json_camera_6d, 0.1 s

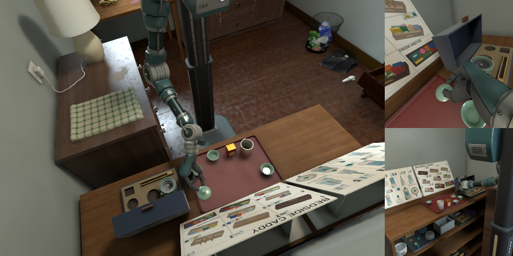R 29 238 873, 54 82 21, -76 58 -30, 5, tips 15 32 124, 16 62 126, 6 43 74, -10 40 66, -21 39 60. Base. Camera 902, -11 -57 -81
{"arm": {"position": [0.029, 0.238, 0.873], "rotation": [0.366, -0.001, -0.931, -0.760, 0.576, -0.300], "gripper": 0.005, "thumb": [0.015, 0.032, 0.124], "index": [0.016, 0.062, 0.126], "middle": [0.006, 0.043, 0.074], "ring": [-0.010, 0.040, 0.066], "little": [-0.021, 0.039, 0.060]}, "base": [0.000, 0.000, 0.000]}

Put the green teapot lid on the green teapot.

{"arm": {"position": [0.035, 0.248, 0.876], "rotation": [0.362, -0.008, -0.932, -0.760, 0.576, -0.300], "gripper": 0.013, "thumb": [0.015, 0.027, 0.124], "index": [0.015, 0.066, 0.125], "middle": [0.006, 0.043, 0.074], "ring": [-0.010, 0.040, 0.066], "little": [-0.021, 0.039, 0.059]}, "base": [0.000, 0.000, 0.001]}
